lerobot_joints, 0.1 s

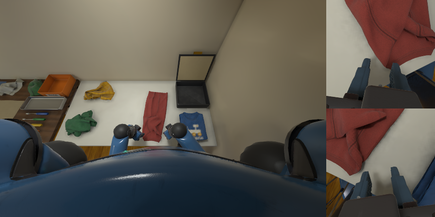R joints -42 -21 133 -1 -96 6, 285 -36 88, 22 17 -96, 59 -81 -1, 36. L joints -8 -32 139 9 -92 -28, 279 156 84, 22 -18 -96, -61 -79 1, 36. Torso joints 685. Base. Head 0 63. Camera 93 0 811, 46 0 -89, 0 -100 0
{"right_j1.pos": -42.2, "right_j2.pos": -21.5, "right_j3.pos": 133.3, "right_j4.pos": -1.0, "right_j5.pos": -95.6, "right_j6.pos": 5.8, "right_grip.pos": 38, "left_j1.pos": -7.6, "left_j2.pos": -32.4, "left_j3.pos": 139.0, "left_j4.pos": 8.5, "left_j5.pos": -92.5, "left_j6.pos": -28.3, "left_grip.pos": 38, "t1.pos": 685.3, "forward.pos": 0.0, "left.pos": 0.0, "turn_left.pos": 0.0, "pan.pos": 0.1, "tilt.pos": 62.9}

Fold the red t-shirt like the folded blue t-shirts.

{"right_j1.pos": -42.3, "right_j2.pos": -21.0, "right_j3.pos": 132.7, "right_j4.pos": 0.0, "right_j5.pos": -95.3, "right_j6.pos": 1.7, "right_grip.pos": 38, "left_j1.pos": -6.5, "left_j2.pos": -31.9, "left_j3.pos": 138.5, "left_j4.pos": 9.9, "left_j5.pos": -93.5, "left_j6.pos": -34.1, "left_grip.pos": 38, "t1.pos": 685.3, "forward.pos": 0.0, "left.pos": 0.0, "turn_left.pos": 0.0, "pan.pos": 0.1, "tilt.pos": 62.9}
